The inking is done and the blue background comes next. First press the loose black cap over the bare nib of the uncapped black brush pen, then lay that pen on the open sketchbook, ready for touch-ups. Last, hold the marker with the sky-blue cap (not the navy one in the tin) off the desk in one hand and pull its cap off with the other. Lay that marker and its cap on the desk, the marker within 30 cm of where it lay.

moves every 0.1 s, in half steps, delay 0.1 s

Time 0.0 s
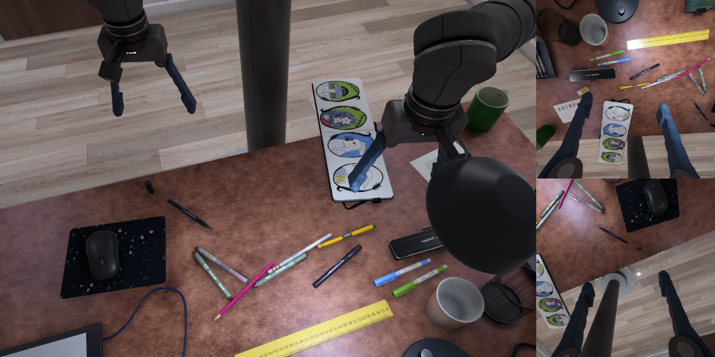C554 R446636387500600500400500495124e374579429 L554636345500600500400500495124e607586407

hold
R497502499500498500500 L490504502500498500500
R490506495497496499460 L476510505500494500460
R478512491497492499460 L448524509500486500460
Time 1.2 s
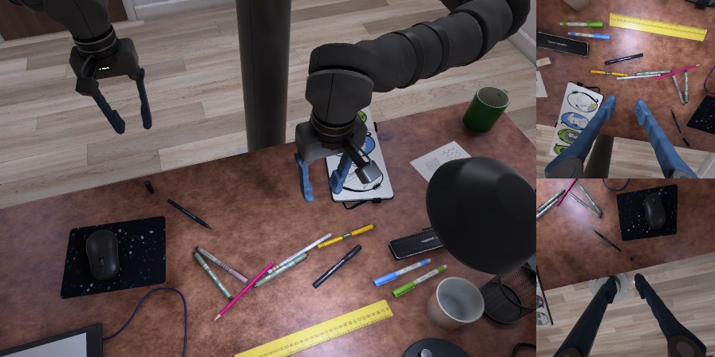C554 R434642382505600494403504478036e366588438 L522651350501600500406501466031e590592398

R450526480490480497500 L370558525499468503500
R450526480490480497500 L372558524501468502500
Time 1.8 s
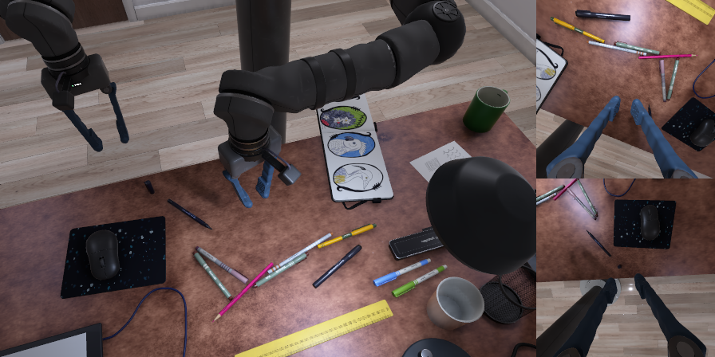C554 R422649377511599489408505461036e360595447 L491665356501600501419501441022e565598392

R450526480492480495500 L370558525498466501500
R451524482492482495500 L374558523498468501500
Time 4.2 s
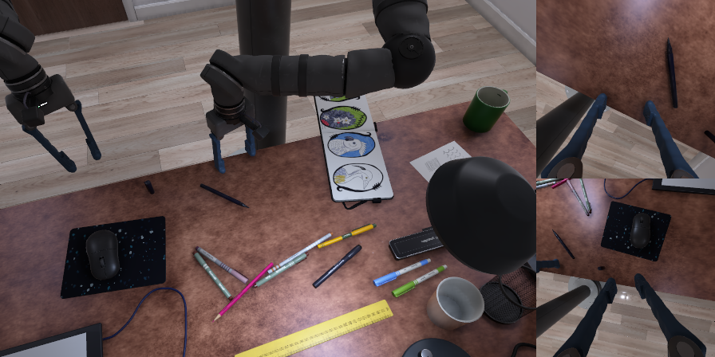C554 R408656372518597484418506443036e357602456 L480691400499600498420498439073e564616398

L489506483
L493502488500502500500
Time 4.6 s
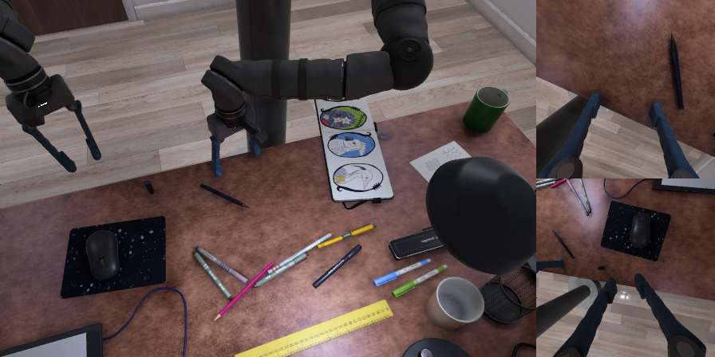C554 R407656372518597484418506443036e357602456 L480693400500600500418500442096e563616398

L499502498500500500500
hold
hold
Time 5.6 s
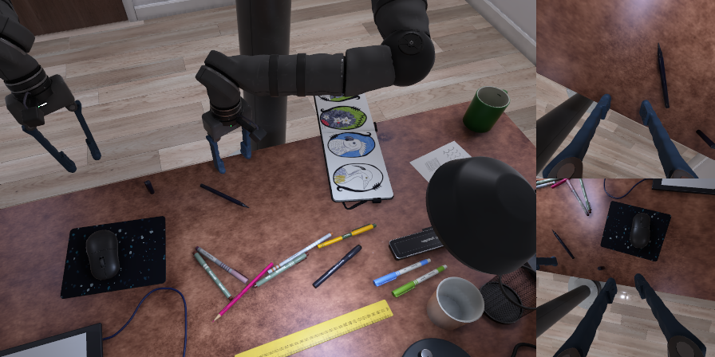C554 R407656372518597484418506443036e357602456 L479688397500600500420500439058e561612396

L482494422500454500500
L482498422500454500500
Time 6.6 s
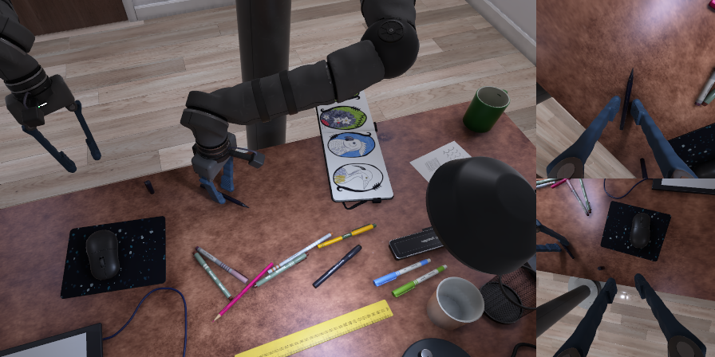C554 R407656372518597484418506443036e357602456 L474692375500600500453500412021e552606394

hold
hold
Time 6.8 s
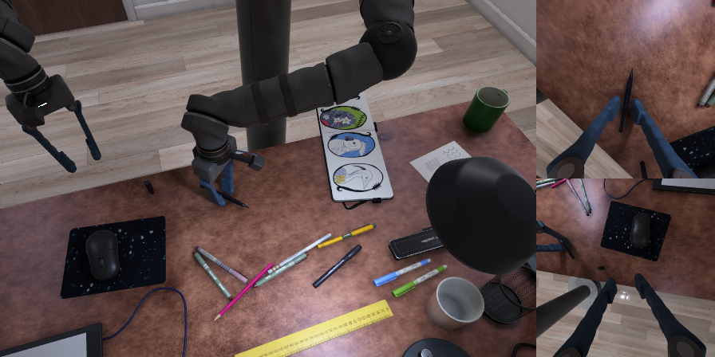C554 R407656372518597484418506443036e357602456 L473693375500600500453500412021e552607394

L501504502500500500490
L501504502500500500490
L501504502500500500490
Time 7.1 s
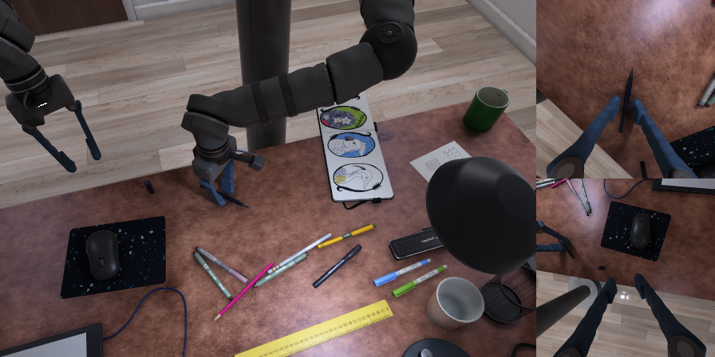C554 R407656372518597484418506443036e357602456 L473693375500600500453500412021e552607394

hold
L500502500500500500488
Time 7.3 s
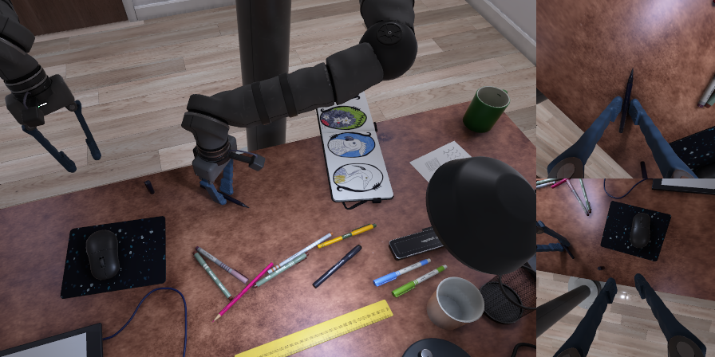C554 R407656372518597484418506443036e357602456 L474694375500600500453500412014e552607394

hold
hold
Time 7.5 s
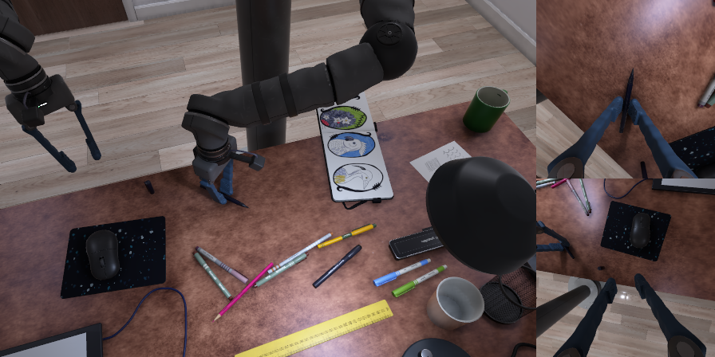C554 R407656372518597484418506443036e357602456 L474694375500600500453500412012e552607394

hold
hold
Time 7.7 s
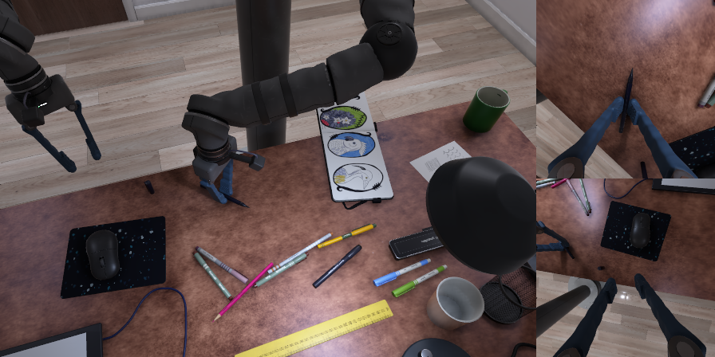C554 R407656372518597484418506443036e357602456 L474694375500600500453500412008e552607394

hold
L500482500
R504504500499500498500 L500462500
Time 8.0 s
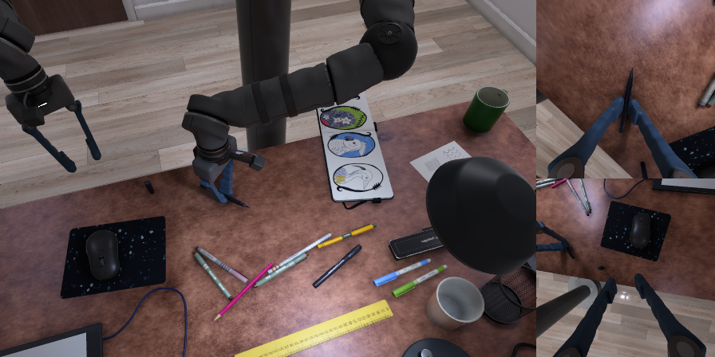C554 R407656372518597484418506443036e357602456 L474694375500600500453500412008e552607394

R511510502497494497500 L502434499500502500500e510450486
R521518505494490496500 L505418496499506498500e510428481
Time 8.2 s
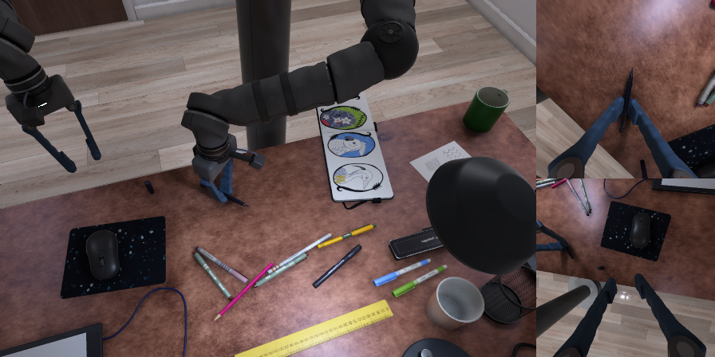C554 R408657372518597484418506443036e357602456 L474692375500600500453500412008e552606394

R531526508491484493500 L514424491495518498500e513430482
R538530510488482492500 L525446487492528495500
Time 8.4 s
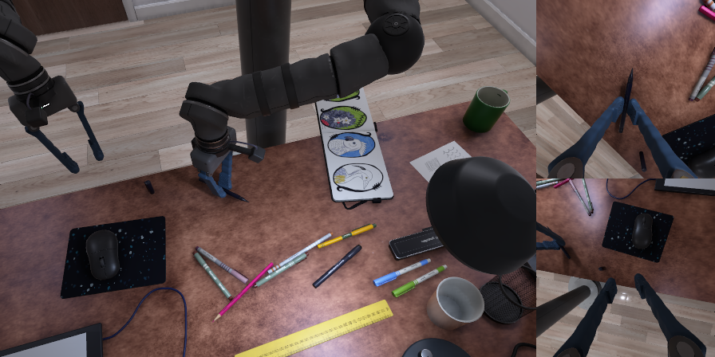C554 R409657372519597483419506442036e357603456 L474687375500600499452499412008e553601392

R540534511486480490500 L534472483489538493500
R542534510486478490500 L537486480486542492500
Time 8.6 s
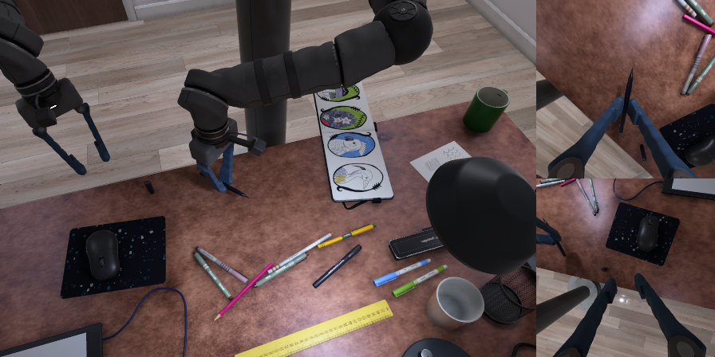C554 R412660373523596481422506437036e357605458 L475680374501600497446498416008e555596391

R540536511486478490500 L539494479486544490500
R542534510488478490500 L539496479486546490500
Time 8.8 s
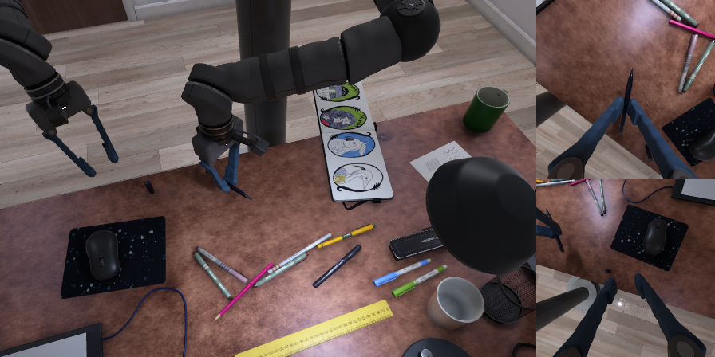C554 R415663374526594479426505433036e357607460 L478679373502600493437496423008e557594391

R543536512488478490500 L537496480486546490500
R543534512488478490500 L539496479484546491500
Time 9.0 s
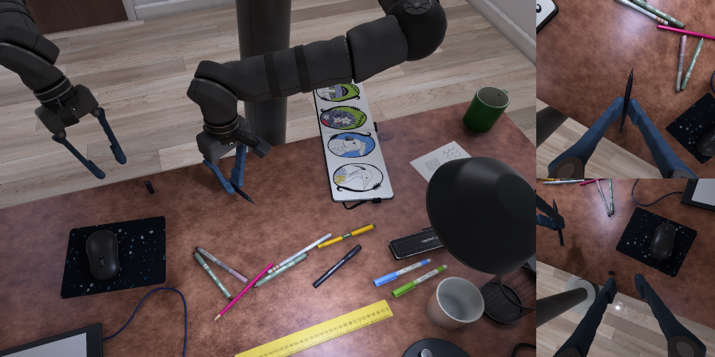C554 R418665374529593478430505429036e357610461 L481678371503599490430495429008e559594391

R543536512486478490500 L539496479484546491500
R542534510486478490500 L539496479484546491500
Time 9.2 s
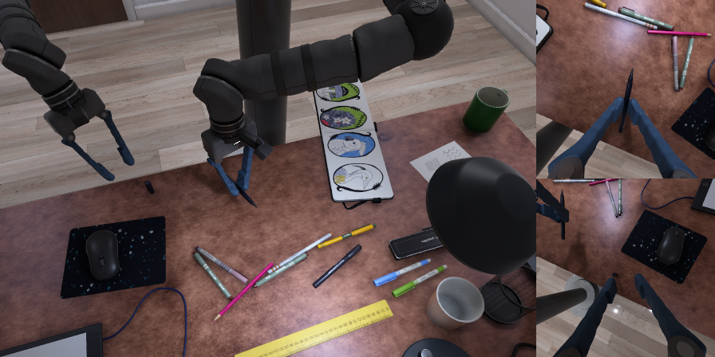C554 R422669375534591476436504424036e357612463 L484678369504599484419494442008e562594391

R540534511488480490500 L537498480486546492500
R538532510488482492500 L534498481486542492500
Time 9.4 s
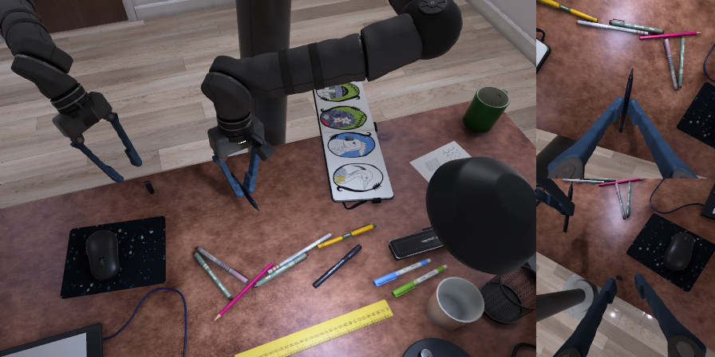C554 R425671376538589475441503420036e358614464 L488678368504598479412494453008e565594391

R529526509491486493500 L527498486489534493500
R522518507494488496500 L519498489492524496500
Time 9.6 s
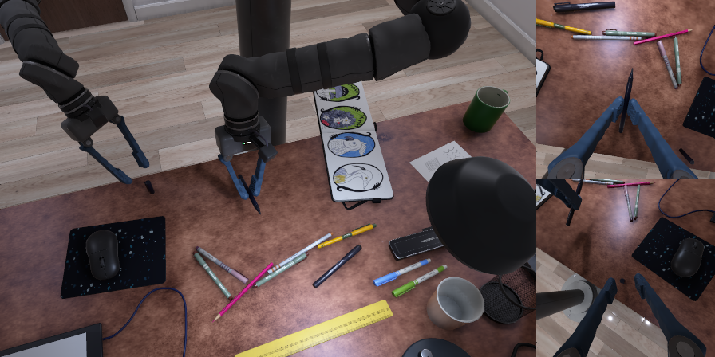C554 R428674377541588475444502417036e358616465 L490677366503597476408494462008e569594392

R512510504497494497500
hold
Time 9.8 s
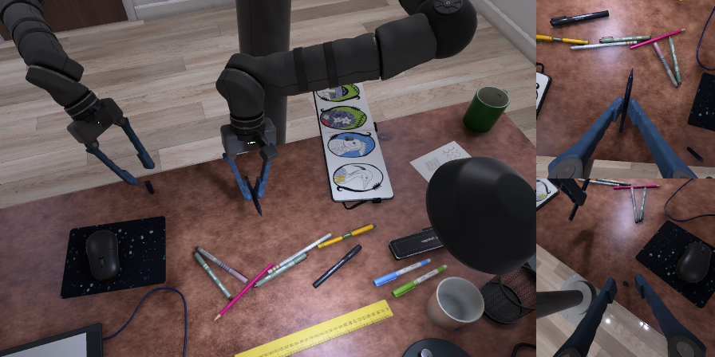C554 R431676378544586474448500414036e359618466 L492677365503596472404495473008e571594392

L500500500500502500500
hold
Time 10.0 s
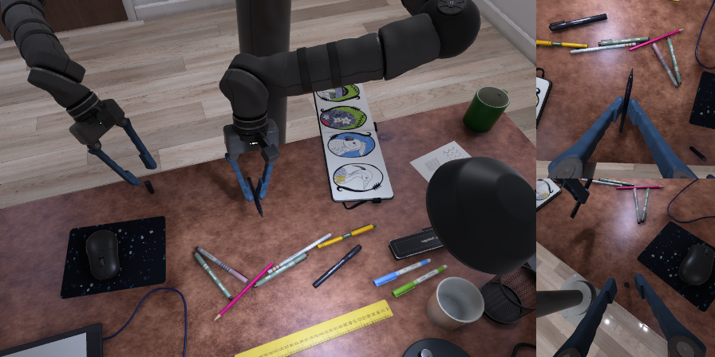C554 R431676378545586474449500414036e359618466 L493677364502596472403494475008e572594393

hold
R500520500
R500540500
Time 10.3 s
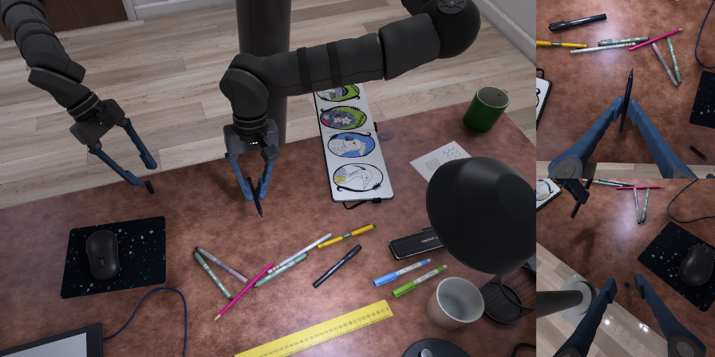C554 R432677378545585474449500414036e359619466 L493677365502596472403495475008e572594393

R501560502
R501564502
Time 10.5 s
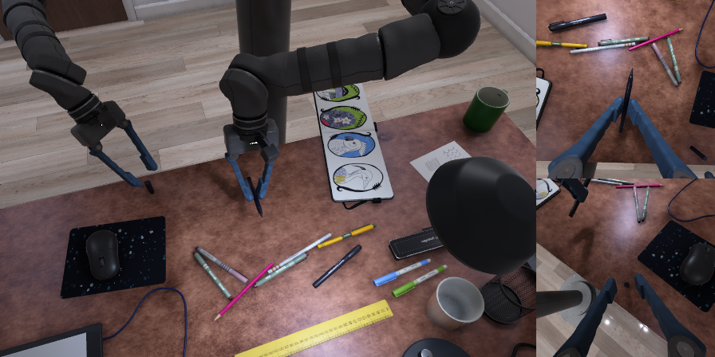C554 R431679378545586474449501414036e360619467 L493677365502596472403495475008e572594393

R501556502
R500540500
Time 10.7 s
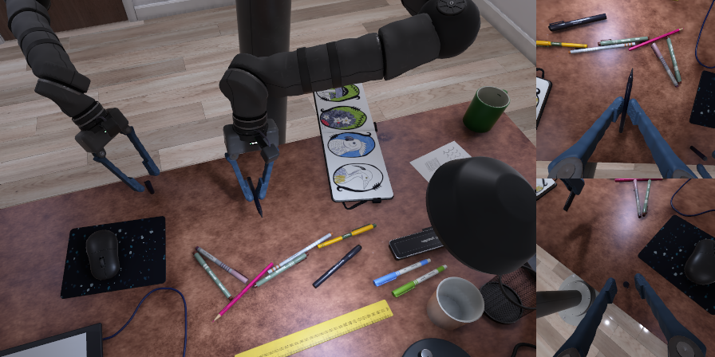C554 R432683378545585474449501414036e361622467 L493677365502596472403495475008e572594393

hold
hold
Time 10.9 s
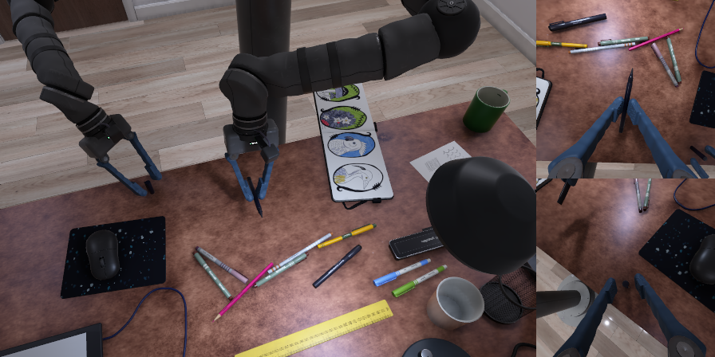C554 R432688378545585474449501414036e361623467 L493677365502596472403495475008e572594393

hold
hold
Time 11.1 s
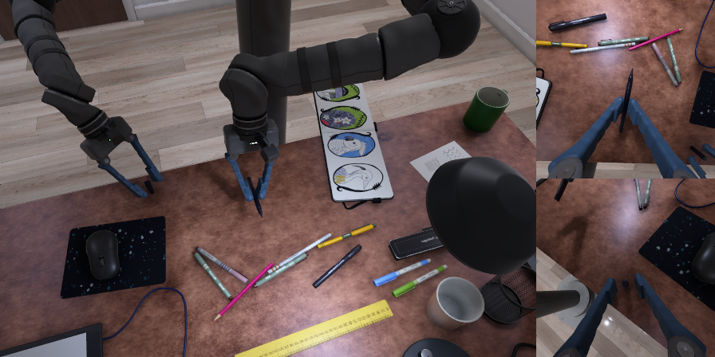C554 R432689378545585474449501414036e362624467 L493677365502596472403495475008e572594393

R500500500500500500464
hold
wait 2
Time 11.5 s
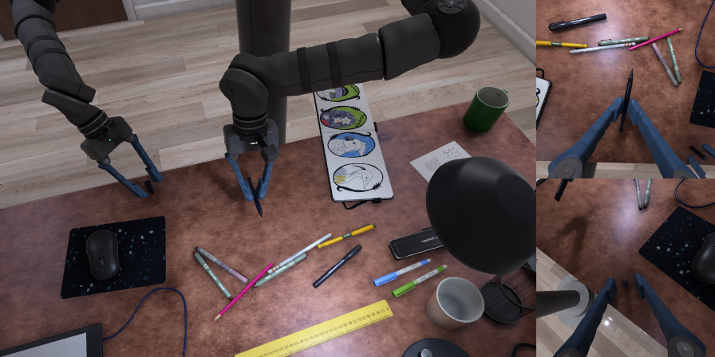C554 R432689378545586474449500414036e362624467 L493677365502596472403495475008e572594393

hold
hold
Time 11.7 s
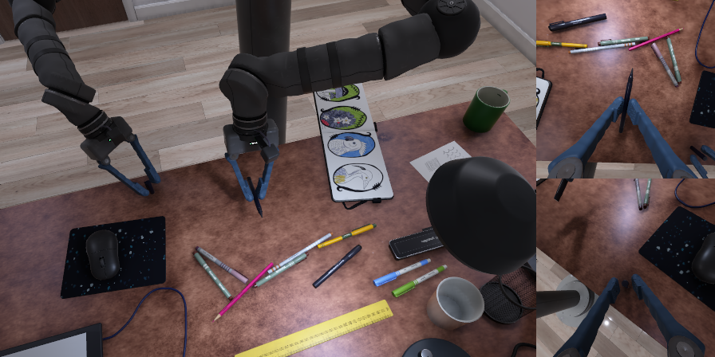C554 R432689378545586474449500414013e362624467 L493677365502596472403495475008e572594393

hold
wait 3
R500484500 L503500501
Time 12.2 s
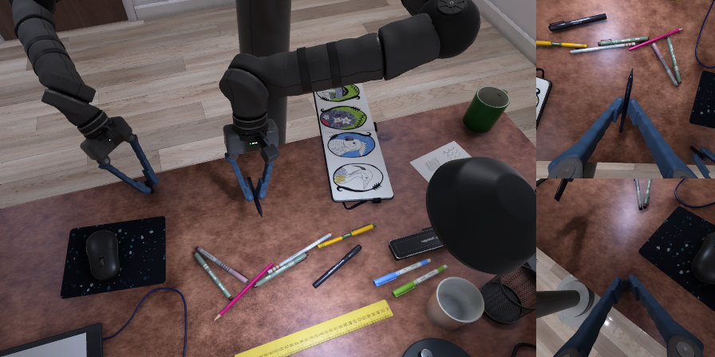C554 R432689378545586474449500414011e362624467 L493677365502596472403495475008e572594393

R504464499 L507498502497504499500
R517444494506502498500 L518498504497512497500
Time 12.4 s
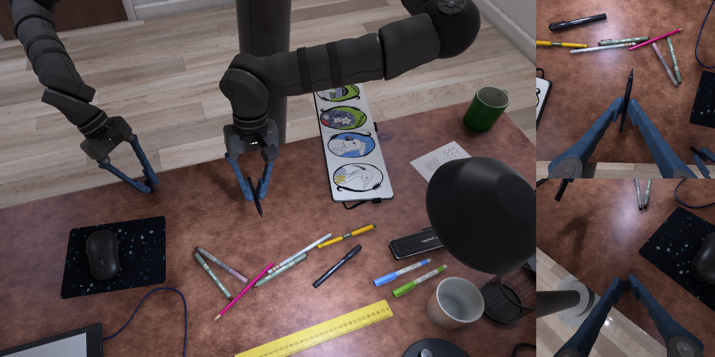C554 R432689378545586474449501414011e362624467 L493677365502596472403495475008e572594393

R539434490513504495500 L533498507494520496500
R574442481524508489500 L546498509492526495500
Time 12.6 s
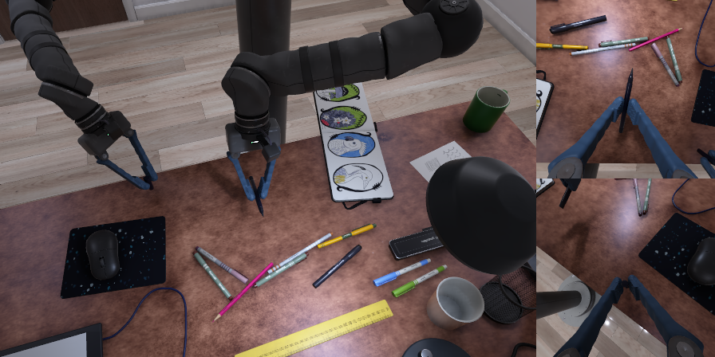C554 R433684378545586475449502414011e361622467 L494677365502595470402495479008e573594393

R607452473532512484500 L554496512490530495500
R629464467540514481500 L558496513489534493500
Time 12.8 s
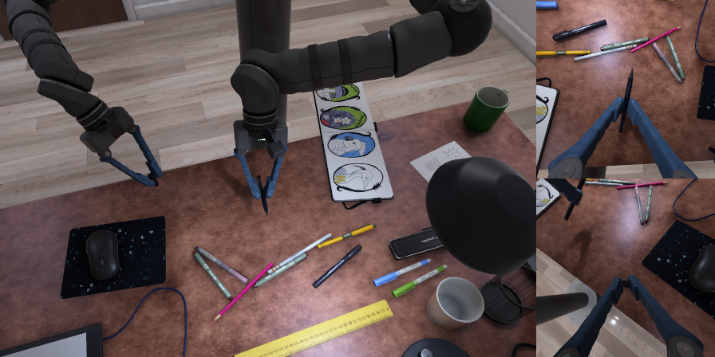C554 R437679377546586477447506415011e362621462 L497677366501595469401496484008e577594394

R637468462544516480500 L561496514489536493500
R642468462545516479500 L561496514489536493500
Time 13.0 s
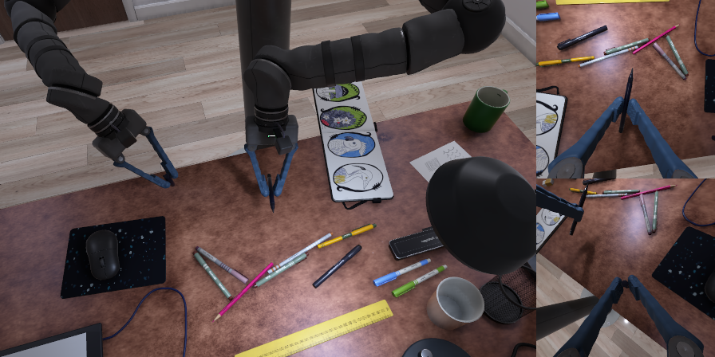C554 R446676374550585485445518419011e368622454 L502676366499594466400497493008e583594395

R641468461545516479500 L561496514489536493500
R642468462544516480500 L561496514489536493500
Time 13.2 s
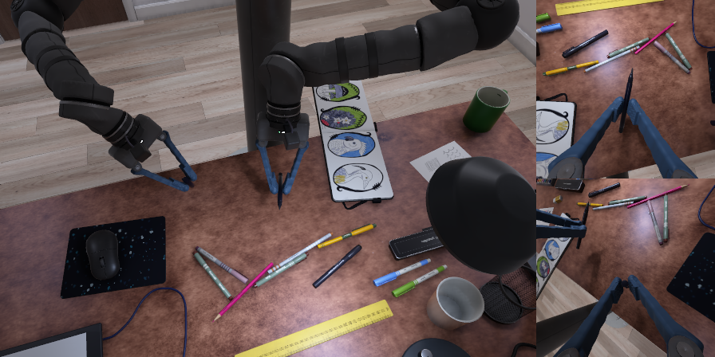C554 R461673370556583495442535426011e375622444 L508676368497593462400499506008e589594398

R642468462544518480500 L559496515489536493500
R642468462544518480500 L559496515489534493500
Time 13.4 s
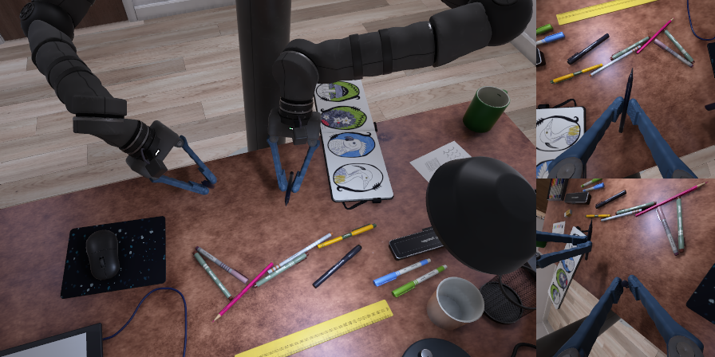C554 R472671367561580503442547434011e383621436 L513676369495591460401501516008e595594400

R642468462544518480500 L559496515488534496500
R641468461544518480500 L561496514487534494500
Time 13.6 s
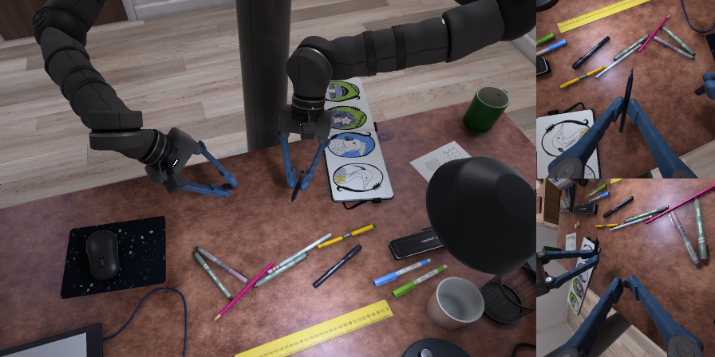C554 R484668364565575510442558443011e392621429 L517675370492590458403504526008e601594404

R641468461544518480500 L561496514487536494500
R637468462542518480500 L556496513489536493500
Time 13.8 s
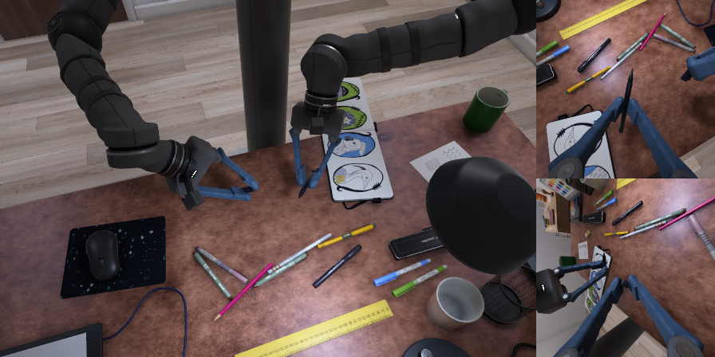C554 R495666361570570516443568454011e403620423 L522675371489589455407506535008e608593408

R629470463540516481500 L554496512490534495500
R605476472530514484500 L545496511492526496500
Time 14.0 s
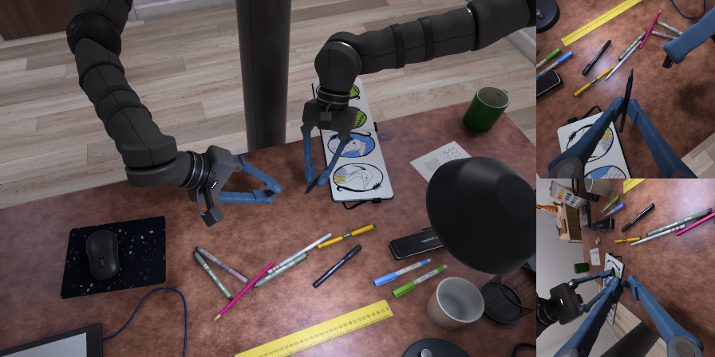C554 R506663358575563521445576466011e414618418 L527675372486587454411509544008e614593413

R577482478524510489500 L533498509495518498500
R543492488 L517498505497510499500
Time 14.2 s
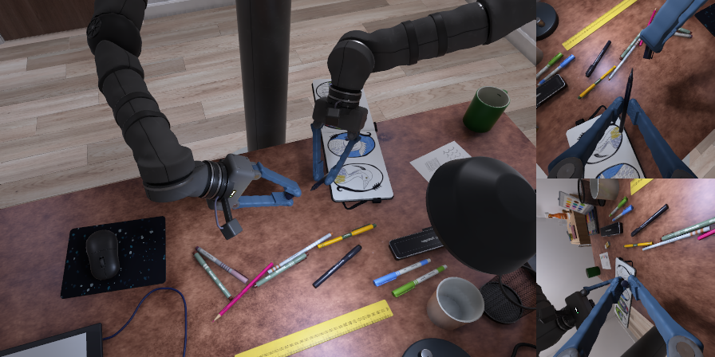C554 R515661355578558524448581475011e426616415 L531674373483587453414511550008e619592417

R519496493 L507500502
hold
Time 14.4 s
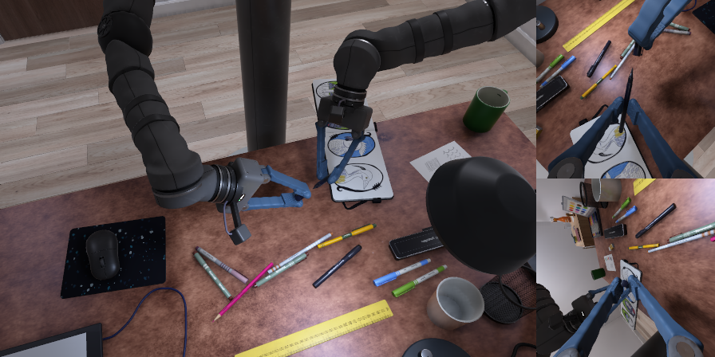C554 R518660354579556525449583479011e432614414 L532674374482586453416512553008e621592420

hold
hold
R504504505
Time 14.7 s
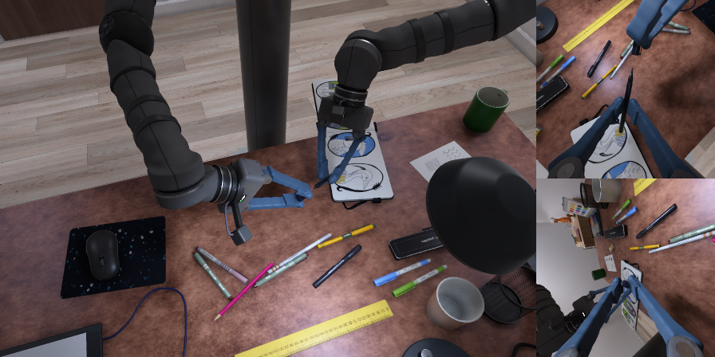C554 R519660354579556525448583479011e433614414 L532674374482586453416512553008e622592420

R509508512
R516514520
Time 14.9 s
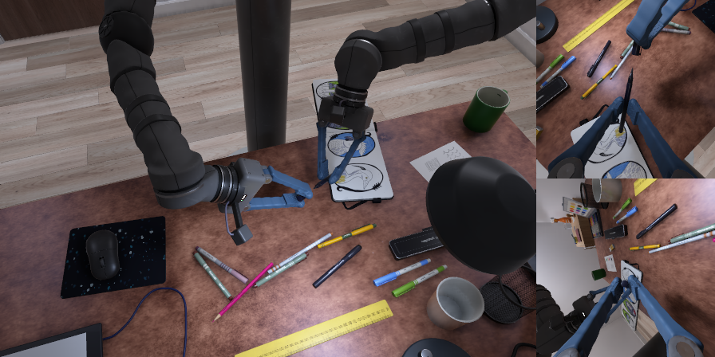C554 R519660354579556525448583479011e433614414 L532674374482586453416512553008e622592420

R520516525
R520518527
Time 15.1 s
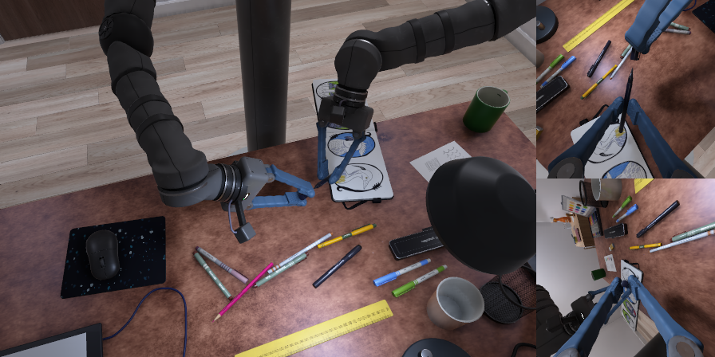C554 R520661356579556525448583479011e432615414 L532674374482586453416512553008e622592420

R518518525
R517516522
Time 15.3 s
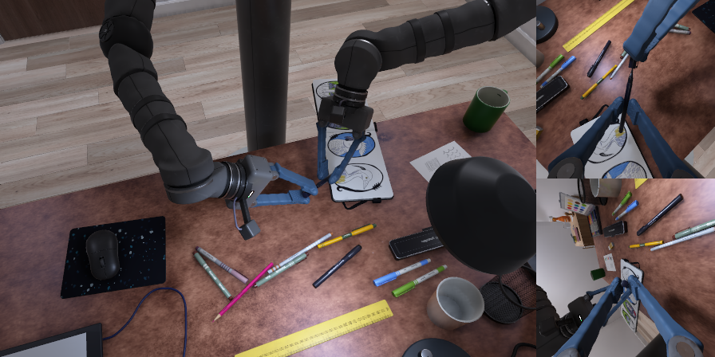C554 R522662358579556524448583479011e431617415 L532674374482586453416512553008e622592420

R515514522
R515514522
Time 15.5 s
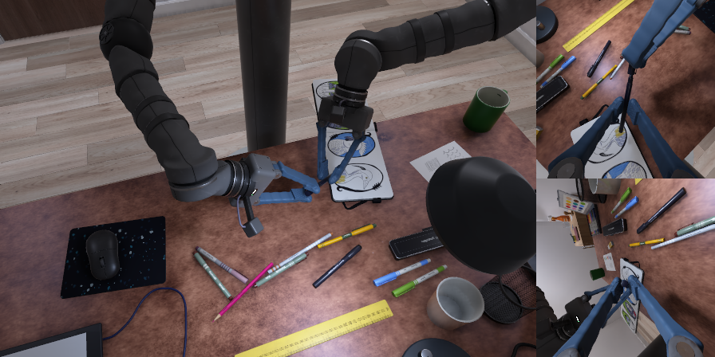C554 R523664360579556524448583479011e431619416 L532674374482586453416512553008e622592420

R514512520
R513512517
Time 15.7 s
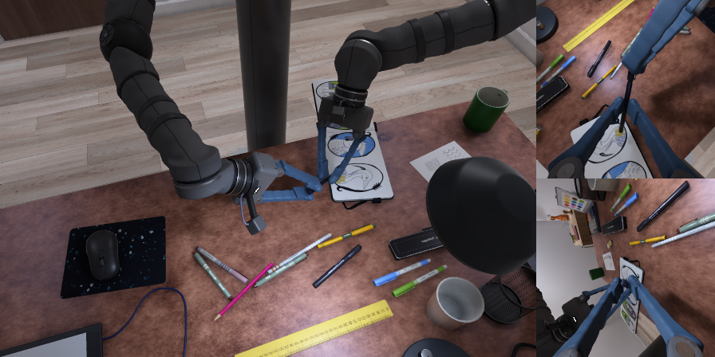C554 R524665362579556524448583479011e430620417 L532674374482586453416512553008e622592420

R511510513
R510508511502500499500
